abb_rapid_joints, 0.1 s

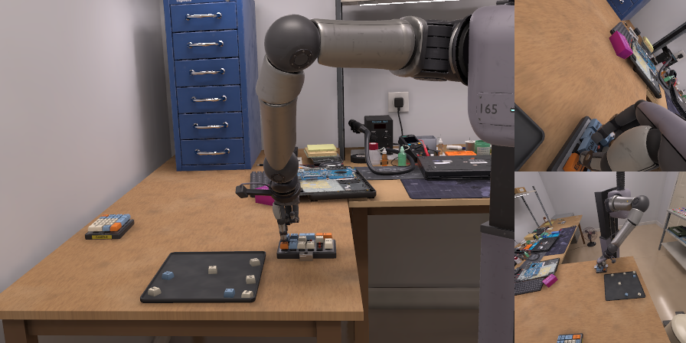R joints 101 15 -40 115 29 -5 84, 168 -465 45, -1 0 -100, -77 -64 1, 5, tips 13 28 105, 13 54 106, 5 37 59, -8 34 52. Torso joints 806. Base. Camera 1040 461 464, -64 -74 -21, -75 66 -5
MoveAbsJ [100.6,14.7,-39.6,115.4,28.5,-4.5,83.6], vmax, fine, tool0;
g_MoveTo 5.1;
Set_thumb [12.6,27.8,105.0];
Set_index [12.6,53.9,105.5];
Set_middle [5.1,37.0,58.6];
Set_ring [-8.1,34.0,52.0];
Set_torso [806.4];
Set_base [0.0,0.0,0.0];

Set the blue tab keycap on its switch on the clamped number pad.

MoveAbsJ [101.6,14.3,-40.2,116.3,28.2,-4.6,83.3], vmax, fine, tool0;
g_MoveTo 8.3;
Set_thumb [12.6,25.3,104.9];
Set_index [12.6,56.9,105.5];
Set_middle [5.1,37.0,59.8];
Set_ring [-8.2,34.0,51.9];
